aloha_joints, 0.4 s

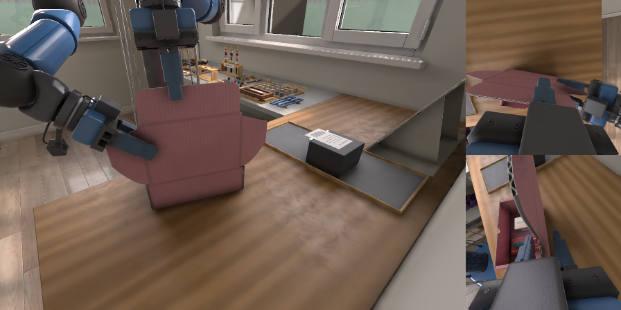R joints 5 24 56 50 -88 -101, 565 -87 931, -1 77 -64, 100 0 -1, 34. L joints -28 28 83 -8 -97 26, 594 -24 1042, 27 1 -96, 0 -100 -1, 0. Torso joints 820. Base. Camera 995 -58 1158, -80 28 -53, 33 95 0
[-0.490, 0.487, 1.441, -0.136, -1.692, 0.460, 0.00, 0.086, 0.421, 0.970, 0.870, -1.532, -1.757, 0.36, 0.820, 0.000, 0.000, 0.000]

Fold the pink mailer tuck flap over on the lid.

[-0.488, 0.482, 1.444, -0.134, -1.680, 0.454, 0.00, 0.086, 0.423, 0.966, 0.871, -1.532, -1.758, 0.00, 0.820, 0.000, 0.000, 0.000]
